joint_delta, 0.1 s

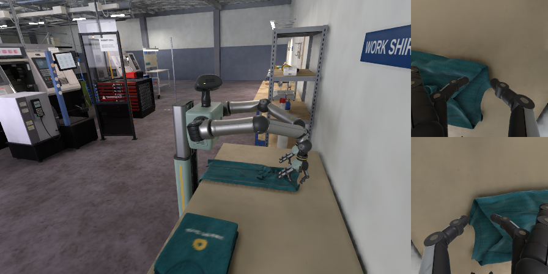R joints 103 3 -129 55 -68 35 -37, 653 -104 71, -8 0 -100, -100 1 8, 40, tips 0 -30 145, 23 102 129, 0 28 146, -23 102 129. L joints 103 2 -132 51 -66 39 -38, 661 110 67, -9 -1 -100, 100 0 -9, 39, tips 0 29 145, 23 -102 129, 0 -28 147, -23 -103 129. Torso joints 681. Base. Camera 488 -1354 822, -29 88 -36, 95 30 -3

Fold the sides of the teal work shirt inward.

R491498498495505496500499t500500500i500500500m500500500r500500500 L489496496490506499499501t500500500i500499500m500500500r500500500 B500500500
